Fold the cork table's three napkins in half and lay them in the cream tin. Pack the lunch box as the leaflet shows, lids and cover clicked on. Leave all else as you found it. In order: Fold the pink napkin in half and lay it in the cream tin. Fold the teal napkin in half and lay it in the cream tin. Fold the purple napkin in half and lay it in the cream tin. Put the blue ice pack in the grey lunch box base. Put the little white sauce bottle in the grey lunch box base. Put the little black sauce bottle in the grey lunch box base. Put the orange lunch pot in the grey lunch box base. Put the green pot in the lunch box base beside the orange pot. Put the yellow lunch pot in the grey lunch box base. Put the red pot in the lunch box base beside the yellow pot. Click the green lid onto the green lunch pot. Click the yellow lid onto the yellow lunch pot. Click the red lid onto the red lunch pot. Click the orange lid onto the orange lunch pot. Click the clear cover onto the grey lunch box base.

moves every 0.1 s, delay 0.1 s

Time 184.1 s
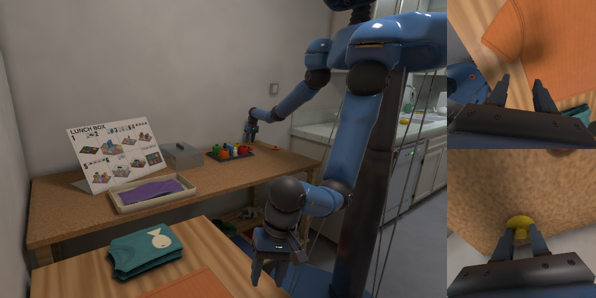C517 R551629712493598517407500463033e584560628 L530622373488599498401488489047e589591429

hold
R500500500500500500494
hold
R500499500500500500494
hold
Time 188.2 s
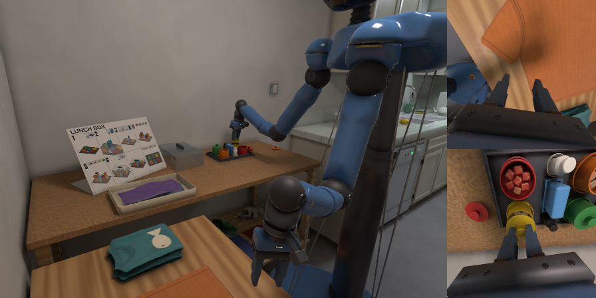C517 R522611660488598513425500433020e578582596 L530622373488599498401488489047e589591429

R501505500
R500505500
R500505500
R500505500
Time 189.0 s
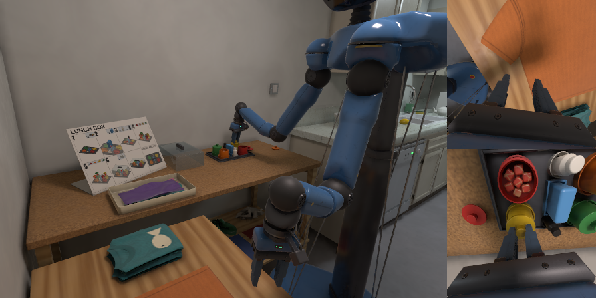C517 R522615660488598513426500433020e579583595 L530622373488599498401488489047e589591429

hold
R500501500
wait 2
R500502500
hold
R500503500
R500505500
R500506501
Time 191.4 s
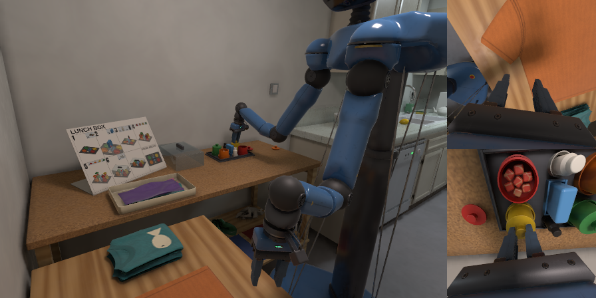C517 R522615660487598514425500433020e579583595 L530622373488599498401488489047e589591429

R501497500
hold
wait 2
R500501500
R500502500
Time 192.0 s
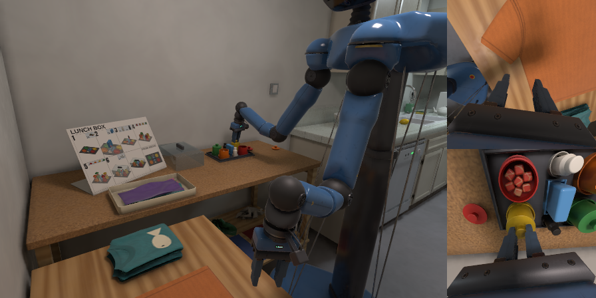C517 R522614660487598514426500433020e579583595 L530622373488599498401488489047e589591429

R500503499
R500503499
R500502500
hold
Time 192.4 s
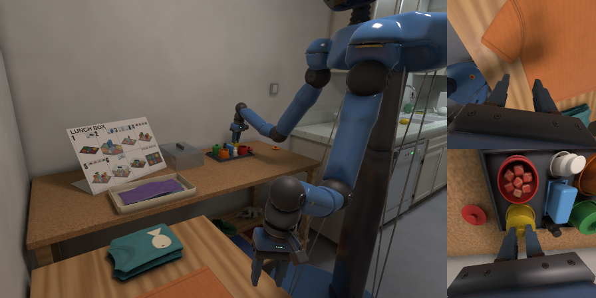C517 R522615660487598514426500433020e579583595 L530622373488599498401488489047e589591429

hold
R500501500500500500520
hold
hold
hold
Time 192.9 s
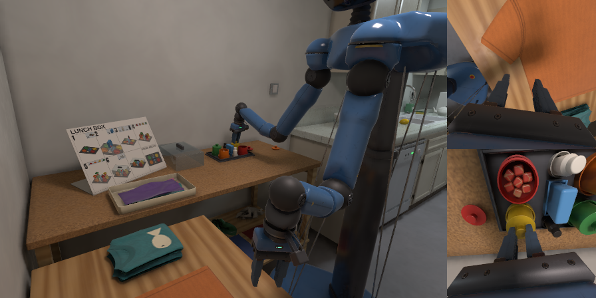C517 R522616660487598514425500433026e579584595 L530622373488599499401488489047e589591429

hold
hold
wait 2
R501493500
R503486499
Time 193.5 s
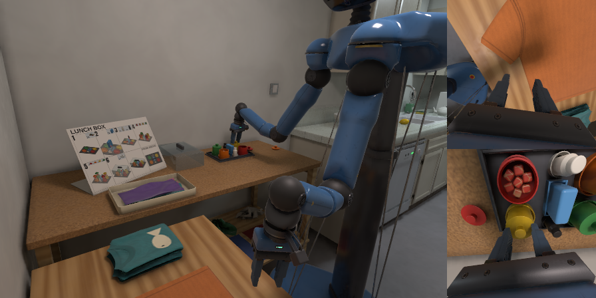C517 R522615660487598514426500433040e579584595 L530622373488599498401488489047e589591429

R509483503500501500500
R516485508500503500500
R522492512499505500500
R524499514499506499500
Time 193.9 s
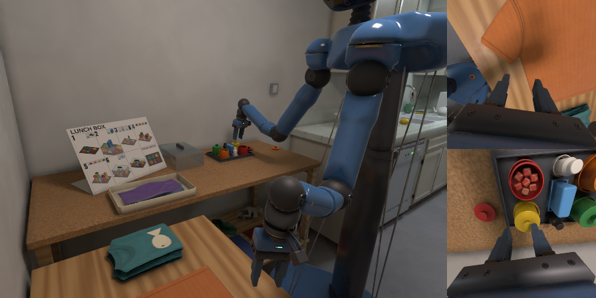C517 R527609662488598514423500436040e580583597 L530622373488599499401488489047e589591429

R525503515499506499500
R525505515499506499500
R525509514498506498500
R523514513497506498500
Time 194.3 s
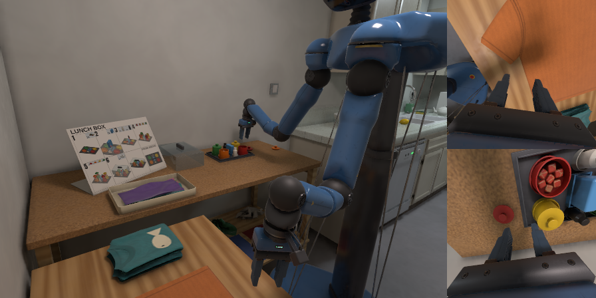C517 R538611669490599513418500443040e584583599 L530622373488599498401488489047e589591429

R519518511498505498500
R515520509498504498500
R509518505498503499500
R505514503
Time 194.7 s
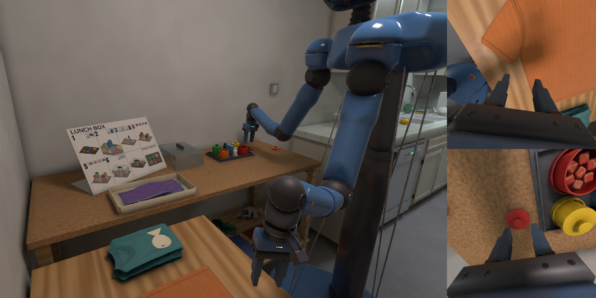C517 R546619673494599510414500449040e587583601 L530622373488599498401488489047e589591429

R502508501
hold
hold
R500499500499500499500
hold
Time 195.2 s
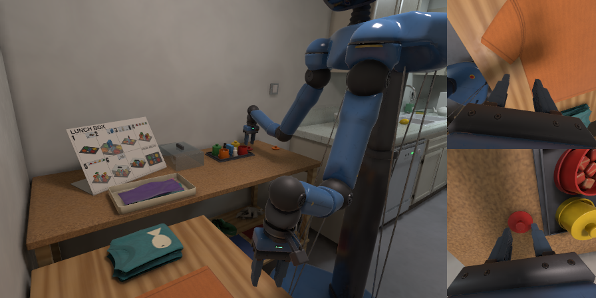C517 R547622674494599509414500450040e588584601 L530622373488599498401488489047e589591429

R500500500500500500500
hold
R500502500
R500505500500500500497
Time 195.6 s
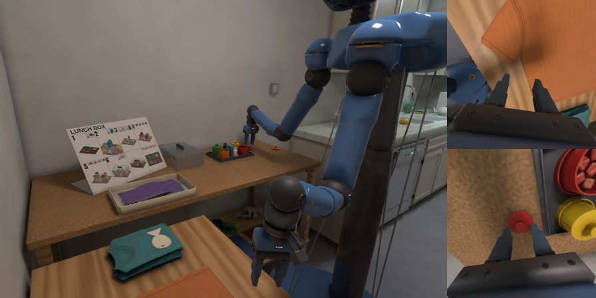C517 R547622674495599509413500450040e587583601 L530622373488599498401488489047e589591429

R500508500
R500509501500500500495
R500510501
R500510501
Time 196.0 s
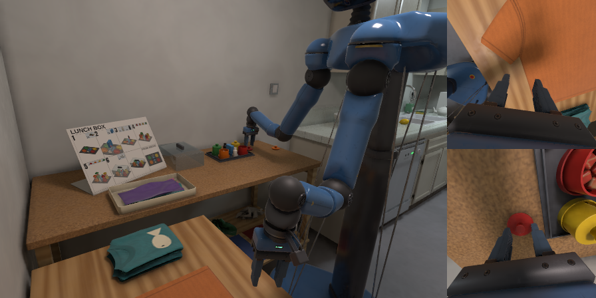C517 R546625674495599509413500450038e587584601 L530622373488599498401488489047e589591429

R500508501
R500505501
hold
hold
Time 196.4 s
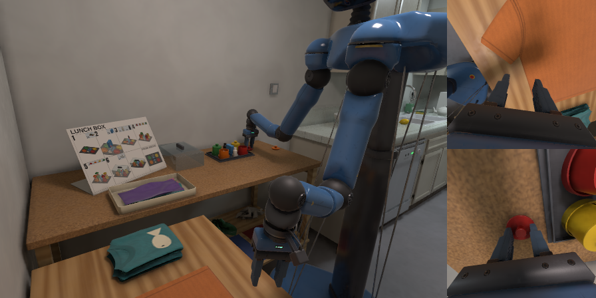C517 R546628674495599509413500450035e588584601 L530622373488599498401488489047e589591429

hold
R500500500500500500494
hold
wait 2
R501499500500500500494
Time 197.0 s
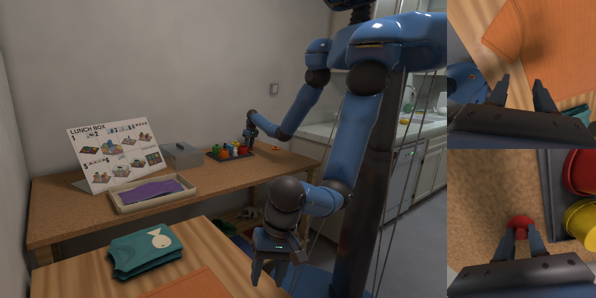C517 R546629675495599509413500450029e588584601 L530622373488599498401488489047e589591429

hold
R500500500500500500494
hold
R500500500500500500494
